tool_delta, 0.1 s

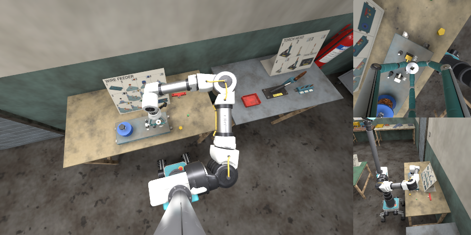R -130 858 295, 1 100 0, 19 0 -98, 30, tips 0 -21 198, 18 11 199, -18 11 199. Base. Camera 974, 0 93 36, 100 0 0

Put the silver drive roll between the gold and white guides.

R458503506500499494485t500518494i478484491m523486491 B500500500
